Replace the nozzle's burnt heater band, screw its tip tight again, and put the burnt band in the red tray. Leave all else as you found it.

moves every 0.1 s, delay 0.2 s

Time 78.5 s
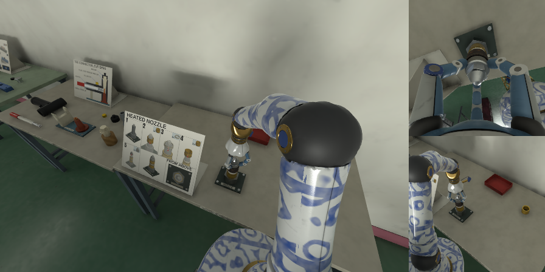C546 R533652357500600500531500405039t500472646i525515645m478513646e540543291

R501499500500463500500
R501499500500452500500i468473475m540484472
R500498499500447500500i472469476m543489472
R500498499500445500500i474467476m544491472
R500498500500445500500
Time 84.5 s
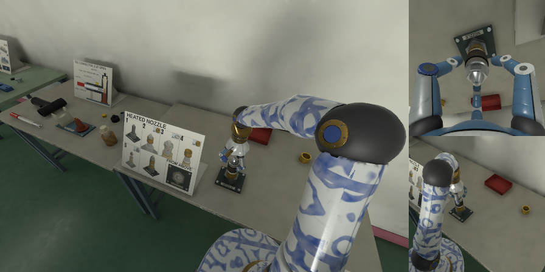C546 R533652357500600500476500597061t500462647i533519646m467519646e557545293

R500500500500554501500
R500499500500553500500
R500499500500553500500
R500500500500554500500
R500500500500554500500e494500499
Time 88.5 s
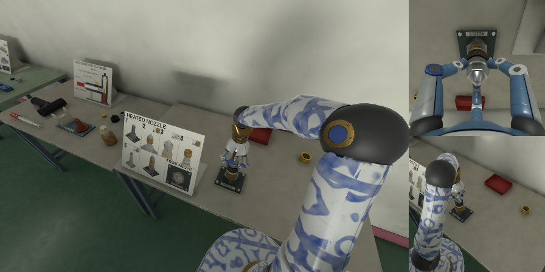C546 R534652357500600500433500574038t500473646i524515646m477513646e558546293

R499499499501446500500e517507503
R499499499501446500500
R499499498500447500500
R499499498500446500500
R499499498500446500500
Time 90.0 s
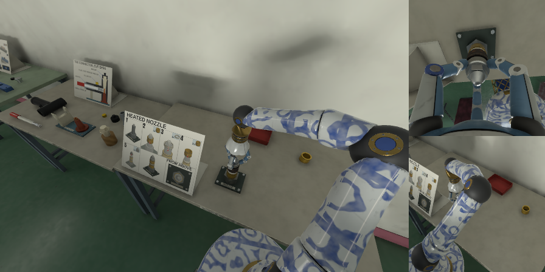C546 R533651357500600500555500417038t500473646i524515646m478514646e586563301

hold
Rt500524489i471481482m531485482
R501499500500501500500t500509497i489493496m511494496
R501499500500502500500t500499500i500500501m500500501
R500500500500504500500t500499500i501500500m499500500
R500500500500511500500t500499499i501501499m499501499
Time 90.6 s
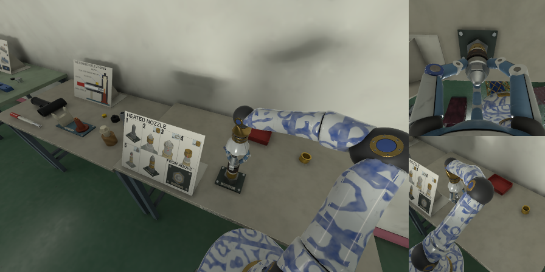C546 R533651358500600500562500422040t500472646i525515646m477514646e588565302

R500500500500521500500t500499499i501501499m499501499
R500500500500536500500t500495500i504503500m495503500
R500500500500548501500t500491500i507504500m492504500
R500500500500553501500t500493501i506503501
R500499500499554500500i503501501m496501501
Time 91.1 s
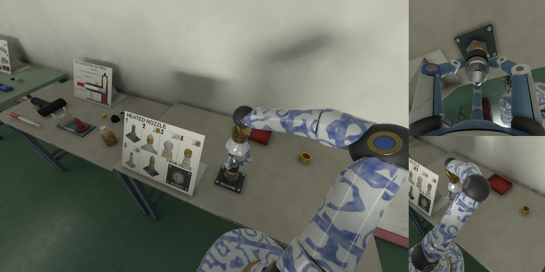C546 R533651358500600500532500405047t500469646i527517646m474516646e584561300

R500499500499554500500m499500500
R500500500500553500500
R500500500500553500500e484490495
R500499500500554500500
R501499500499554500500
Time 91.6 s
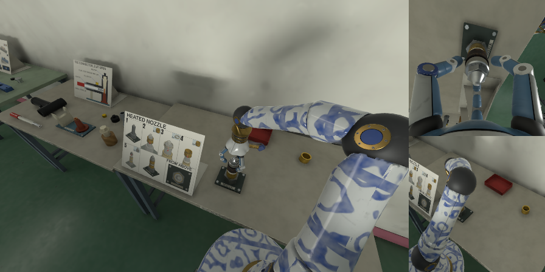C546 R533652358500600500428500431060t500462647i533519647m468519646e574552297

R500499500500554501500
R500500500500553500500
R500500499500553500500
R500500500500553500500
R500499500500553501500
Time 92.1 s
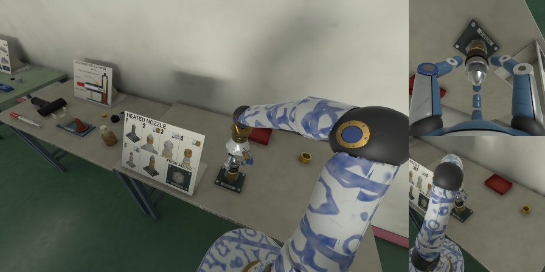C546 R533651358500600500404500528060t500462647i533519647m468519646e564547294

R500499500500554501500
R500500500499554500500e490498499
R500500500499553500500
R501500500500553500500
R500499499500553500500
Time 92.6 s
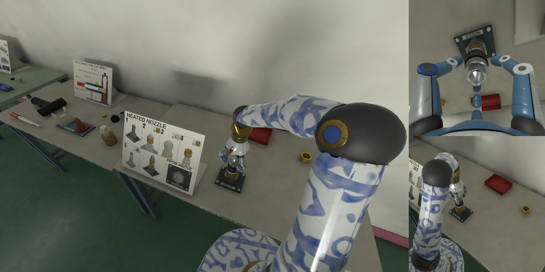C546 R533651358500600500476500597060t500462647i533519647m468519646e556545293

R500499500500554501500
R500500500500554500500
R500500500500554500500
R500500500500553500500
R500500499500553500500
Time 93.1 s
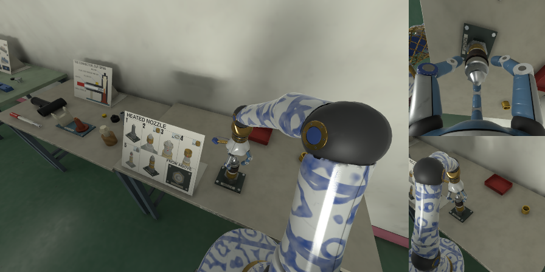C546 R533651357500600500572500570060t500462647i533519647m468519646e550544292

R500500500500554500500
R500499500500554500500e495499499
R500499500500553500500
R501500499500554500500
R500500500500554500500
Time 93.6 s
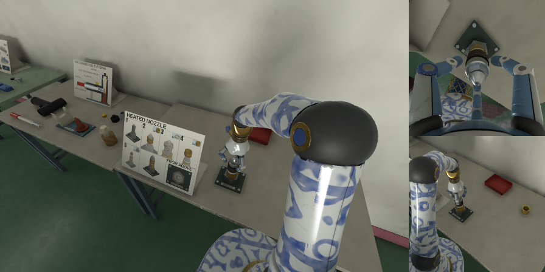C546 R533651357500600500596500473060t500462647i533519647m468519646e545543291

R500500500500551500500t500503500i497498500m502499500
R500500500500541500500t500505500i495497500m504498500
R500499500500528500500t500505500
R500499500500514500500t500505500i495497500m504498500
Rt500505500i495497500m503498500
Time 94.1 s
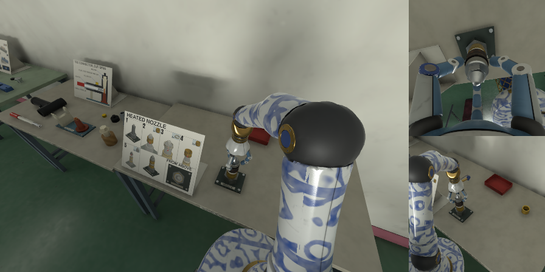C546 R534651357500600500543500410055t500464647i530518647m469518646e541543291

Rt500505500i495497500m503498500
Rt500505500i495497499m503498500
R500500500500500500500t500499500i500500499m503498501
R500500500500498500500m503498500
R500500499500490500500t500514495i483490493m514492494
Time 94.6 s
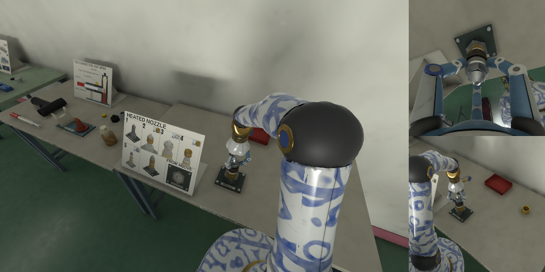C546 R534651357500600500531500405044t500471647i525515647m474515646e540543291

R500500500500478500500t500527488i468481482m529483483
R500500500500463500500t500535481i459476470m539479472
R500500500500452500500i461476471
R500499500500447500500t500533482
R500499499501446500500
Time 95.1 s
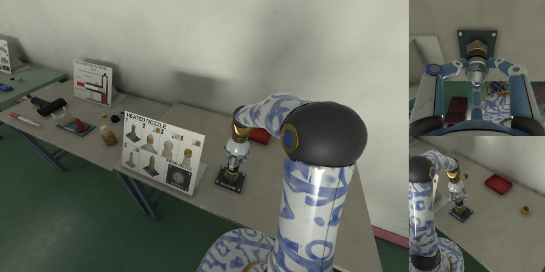C546 R534651357500600500568500427039t500473646i523515646m476514646e541543291

R500499499501446500500
R500499500500446500500e512501502
R500499500500446500500
R500499500500446500500
R500499500500446500500
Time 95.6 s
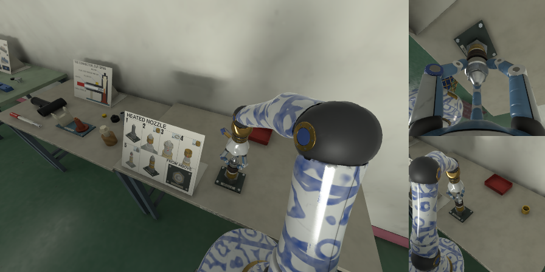C546 R534651357500600500599500512039t500473646i523515646m476514646e546543291

R500499500500446500500
R500499500500446500500
R500499500500447500500
R500499500500447500500
R500499500500446500500e514503502
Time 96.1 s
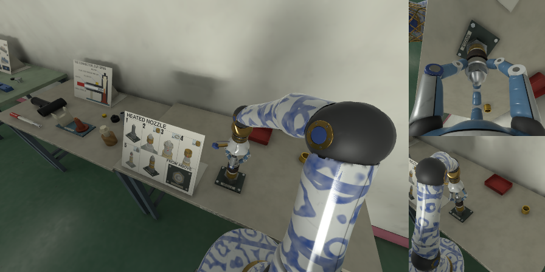C546 R534651357500600500529500596039t500473646i523515646m476514646e551544292

R500499500500446500500
R500499500501447500500
R499499500501447500500
R499499500500446500500
R499499500500446500500
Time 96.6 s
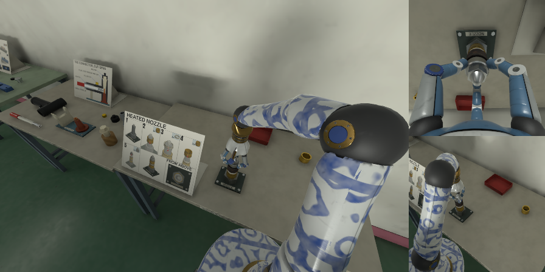C546 R534651357500600500433500574039t500473646i523514646m476514646e558545293

R499499500500446500500e517507503
R500499500501446500500
R500499500501446500500
R499499500500447500500
R499499500500447500500e520511506
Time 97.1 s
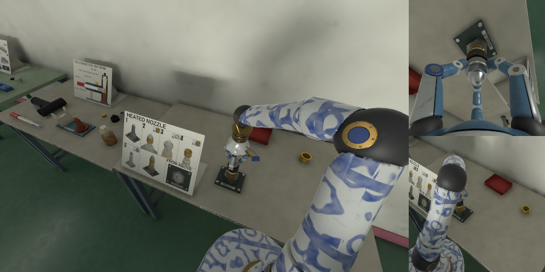C546 R534651357500600500402500479039t500473646i523514646m476514646e567548295

R499499500501446500500
R500499500501446500500
R500499500500446500500i460477470
R500499500500447500500
R500499500501447500500
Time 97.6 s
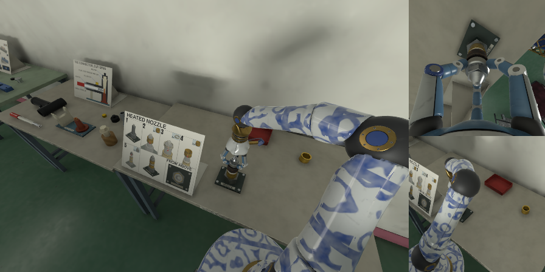C546 R534651358500600500469500405039t500473646i523514646m477514646e577554298

R499499499501448500500e519518506
R500499499500459500500
R500499500500472501500
R500499500500485501500
R500499500500495500500
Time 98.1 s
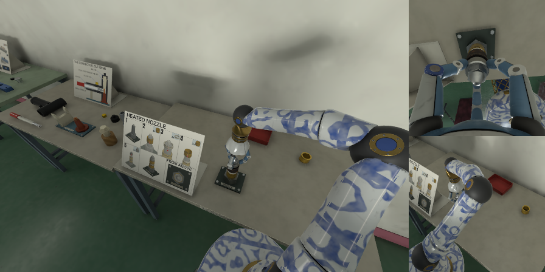C546 R533651357500600500551500414039t500473646i523515646m476514646e586563301

hold
hold
Rt500517493i478486489m521488490
R500499500500501500500t500501500i499500500m501500500
Rt500499500i500501500m499500500
R500500500500502501500t500499500i501501500m499500500
